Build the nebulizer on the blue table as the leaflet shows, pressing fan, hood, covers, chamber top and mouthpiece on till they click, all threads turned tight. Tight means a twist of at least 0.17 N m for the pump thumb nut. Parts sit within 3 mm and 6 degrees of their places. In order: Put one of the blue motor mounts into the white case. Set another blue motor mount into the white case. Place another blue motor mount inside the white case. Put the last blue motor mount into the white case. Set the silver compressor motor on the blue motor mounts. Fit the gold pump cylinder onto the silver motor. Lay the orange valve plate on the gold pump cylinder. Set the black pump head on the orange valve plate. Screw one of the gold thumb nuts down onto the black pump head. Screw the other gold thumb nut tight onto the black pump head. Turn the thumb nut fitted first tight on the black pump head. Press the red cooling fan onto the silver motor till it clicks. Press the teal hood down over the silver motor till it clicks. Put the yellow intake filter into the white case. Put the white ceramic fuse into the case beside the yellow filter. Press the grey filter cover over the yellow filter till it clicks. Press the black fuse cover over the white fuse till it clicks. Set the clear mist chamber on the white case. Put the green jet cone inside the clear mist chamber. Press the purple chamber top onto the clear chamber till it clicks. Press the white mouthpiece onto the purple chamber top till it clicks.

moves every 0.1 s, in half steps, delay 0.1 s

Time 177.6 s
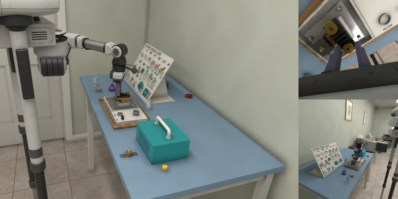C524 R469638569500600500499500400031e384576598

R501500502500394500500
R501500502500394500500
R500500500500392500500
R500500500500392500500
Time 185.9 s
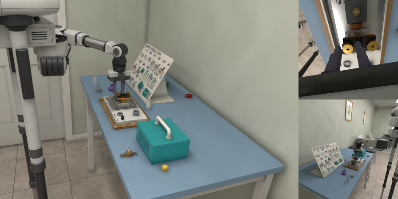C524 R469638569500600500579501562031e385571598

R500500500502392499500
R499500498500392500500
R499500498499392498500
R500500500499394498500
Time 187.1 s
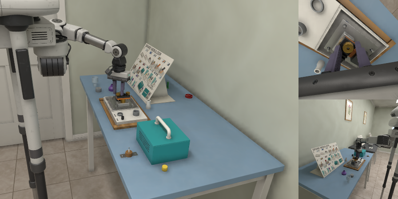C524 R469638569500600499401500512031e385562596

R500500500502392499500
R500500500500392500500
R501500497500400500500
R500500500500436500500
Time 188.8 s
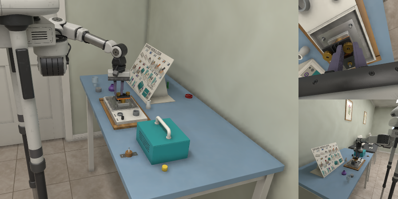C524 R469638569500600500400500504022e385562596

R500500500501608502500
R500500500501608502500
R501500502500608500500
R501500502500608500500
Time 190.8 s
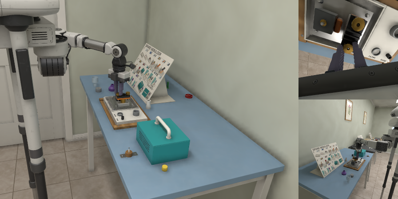C524 R469638569500600500568500427020e384575598

R502500499500610500500e501514502
R502500499500604500500
R499500498500566500500
R499500498500526500500
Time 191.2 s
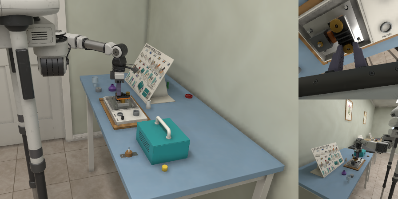C524 R470638569500600500502500400022e384577598

hold
hold
R500500500500502500500
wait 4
R499500498500502500510
R499500498500502500509
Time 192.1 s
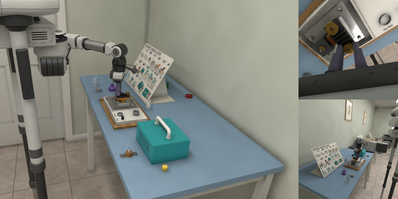C524 R470638569500600500497500400022e384577598

hold
hold
R500500500500490500500
R501500502500452500500
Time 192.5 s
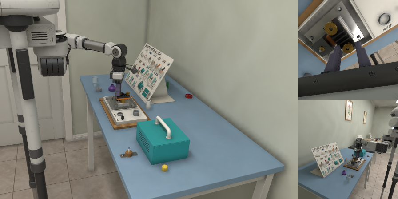C524 R469638569500600500499500400031e384577598

R501500502500414500500
R500500500500396500500
R500500500500392500500
R501498502500392500500
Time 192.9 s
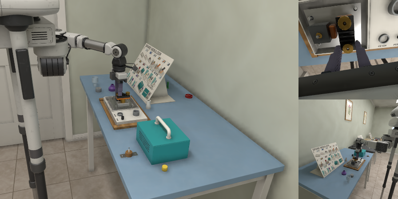C524 R469638569500600500563500422031e385575598

R501498502500392500500e500496500
R500500500500392500500
R500500500500392500500
R500500500500392500500
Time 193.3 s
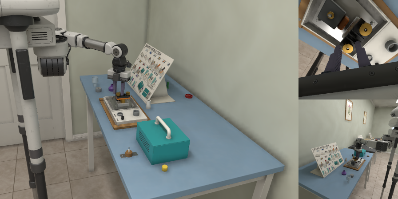C524 R470638569500600500599500490031e385573598

R500500500499392498500
R500500500499394498500
R498500501500394500500e497494499
R498500501500392500500
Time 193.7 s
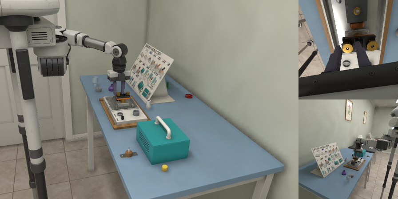C524 R469638569500600500578500563031e384571598

R500500500500392500500
R500500500500392500500
R500500500500402500500
R500500500500440500500
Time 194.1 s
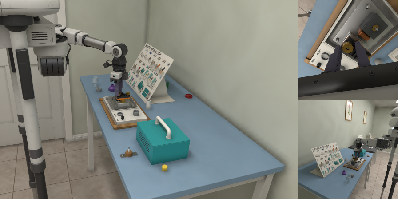C524 R469638569500600499513501599031e385568597

R500500500500478500500
hold
R500500500500500500469
hold
hold
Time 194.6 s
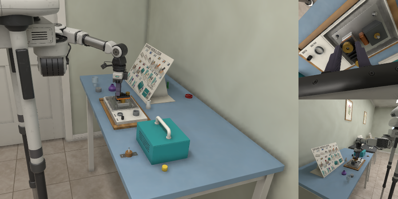C524 R469638569500600499503501600031e385568597

hold
hold
hold
R500500500502510499500
R500500500502548499500
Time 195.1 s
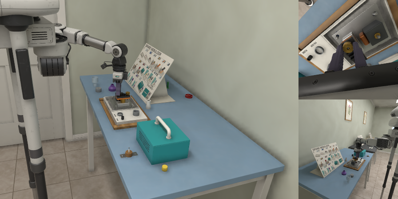C524 R469638569500600499503501600022e385568597

R500500500500584500500e501516502
R501500502500602500500
R501500502500604500500
R500500500501604502500
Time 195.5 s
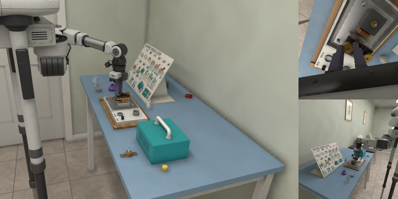C524 R469638569501600500558500581021e384571598

R500500500501596502500
R500500500500560500500
R500500500500524500500
hold
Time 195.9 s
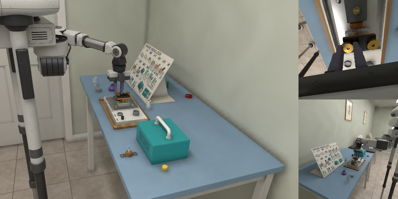C524 R469638569500600500592500540021e384572598

hold
hold
hold
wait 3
R502500499500542500500
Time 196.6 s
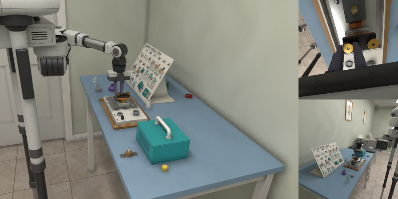C524 R469638569500600500592500539021e385572598

R502500499500578500500
R501500502500560500500
R501500502500526500500
hold
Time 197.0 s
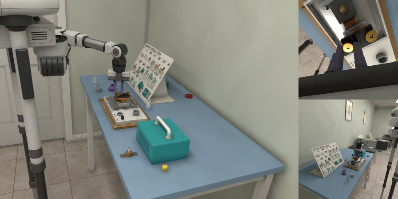C524 R469638569500600500600500504021e385572598

hold
hold
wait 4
R503500501500532500500
R503500501500564500500e501514502
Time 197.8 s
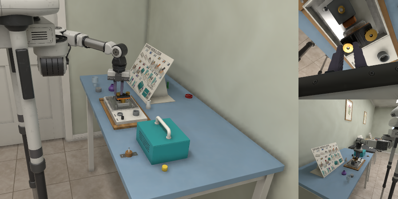C524 R469638569500600500600500501022e385573598

R503500501500578500500
R503500501500578500500
R502500499500578500500
R500500500500572500500
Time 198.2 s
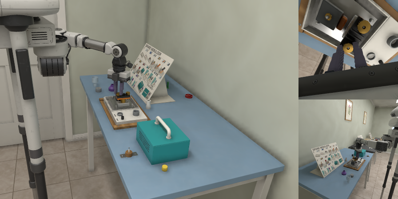C524 R469638569500600500586500448021e385575598

R500500500499548498500
hold
hold
hold
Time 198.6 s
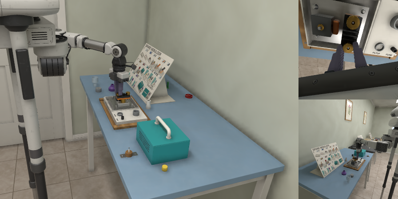C524 R469638569500600500569499427022e384575598

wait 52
R502500499500502500510
hold
hold
hold
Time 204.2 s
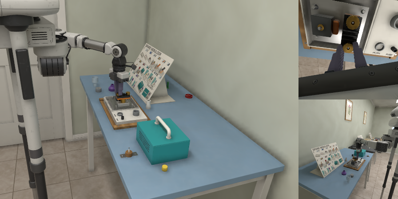C524 R469638569500600500568500427022e384575598

hold
hold
R498498501500492500500
R498490501500456500500
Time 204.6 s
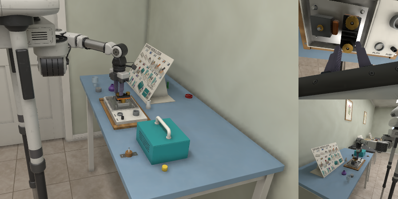C524 R470638569500600500568499427032e384575598

R500482500500416500500
R503482501500396500500
R505488502500392500500
R508494502500392500500
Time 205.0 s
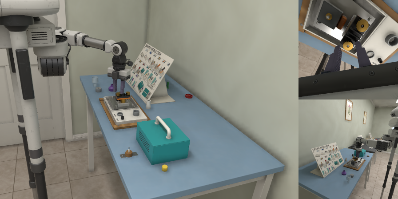C524 R470635569500600500598500478032e385571598

R508500502500392500500
R512500505500392500500e508492502
R515500506500392500500
R517500506500392500500
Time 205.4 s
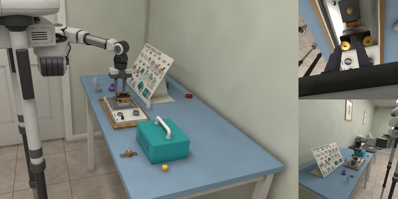C524 R472634570500600500584500554032e387568598

R517500506500392500500
R518500508502392499500
R518500508502392499500
R520500507499392498500
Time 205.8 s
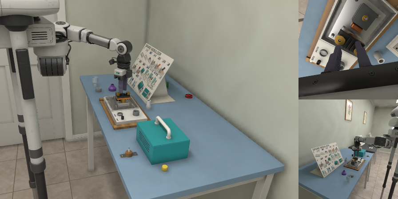C524 R476634571500600500521500598032e391564598

R518500508499390498500
R517500506500390500500
R516500505500392500500e520484498
R515500506502392499500e515486498
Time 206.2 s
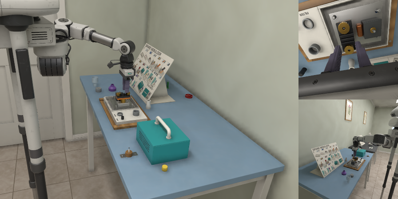C524 R480634573500600499445500584032e395560598

R512500505502392499500
R508498502500392500500
R505500502500392500500
R501504502500392500500
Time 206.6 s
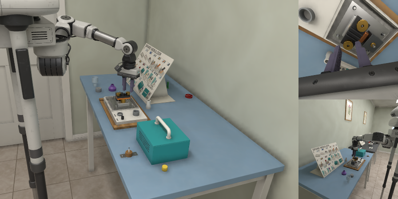C524 R482634574500600500402500520032e397556597

R500506500500392500500
R500514500501392497500
R500520500502400499468
R500514500500436500500
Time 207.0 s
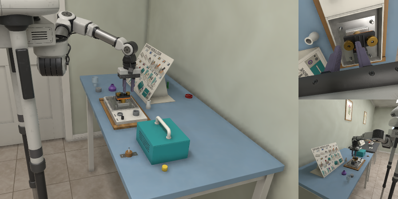C524 R482637574500600500416500445032e399551596

R501504502500474500500
hold
R500500500
hold
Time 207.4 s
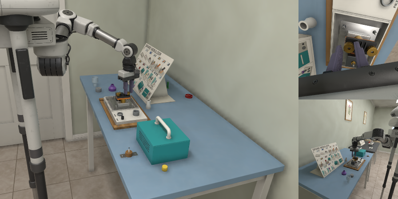C524 R482638574500600500429500430021e399551595

R500500500500508500500
R500500500500546500500
R500500500500588500500e493528508
R500500500500608500500
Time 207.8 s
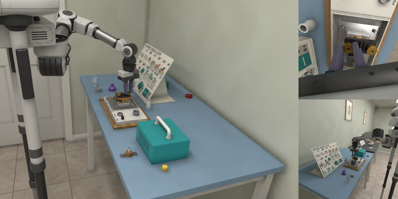C524 R482638574500600500415500447020e398553596

R500500500500612500500
R501500502500612500500
R501500502500612500500
R501500502501612502500
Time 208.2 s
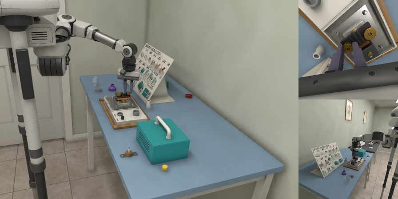C524 R482638574500600500403500524020e397558598

R501500502501612502500
R501500502500612500500
R501500502500614500500
R503500501500614500500e498526505
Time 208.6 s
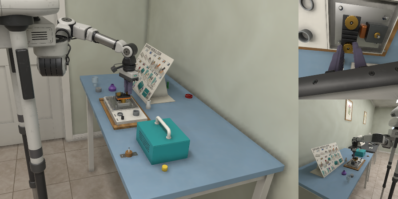C524 R482638574500600500451500587020e397562598

R503500501500606500500
R503500501500568500500
hold
R503500501500506500500
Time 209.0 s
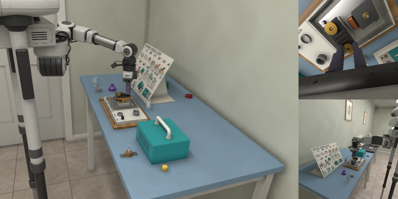C524 R482638574500600500509500600020e397565599

hold
hold
R503500501500526500500
R503500501500552500500
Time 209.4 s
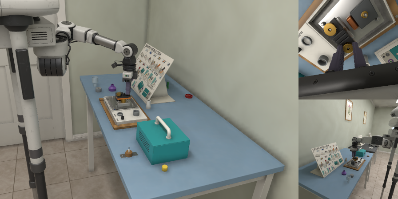C524 R482638574500600500511500599020e397565599

R503500501500564500500
R503500501500562500500
R503500501499540498500
R503500501499516498500
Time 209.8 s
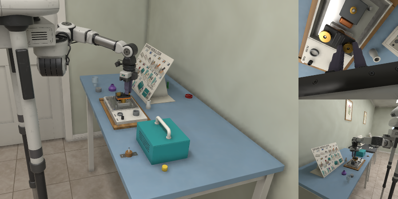C524 R482638574500600500551500586020e397567599

hold
hold
R503500501500528500500
R503500501500554500500
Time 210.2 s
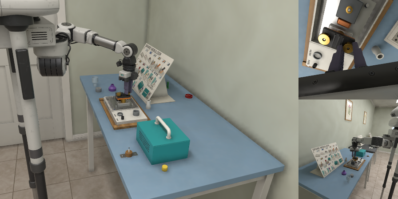C524 R482638574500600500555500584020e396567599

R503500501500564500500
R503500501500562500500
R503500501500540500500
hold
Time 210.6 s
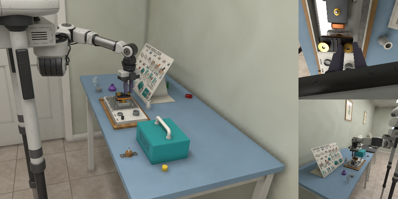C524 R482638574500600499584501554020e397568600

R503500501502504499500
hold
hold
R503500501499528498500
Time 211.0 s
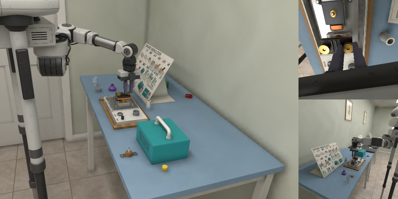C524 R482638574499600500586500551020e397568600

R503500501499554498500
R503500501500566500500
R502500499500562500500
R502500499500540500500
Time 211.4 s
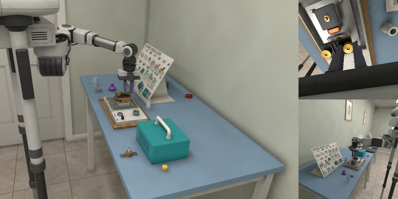C524 R482638574499600500598501518021e397569600

R503500501502518499500
hold
hold
R503500501499502498510
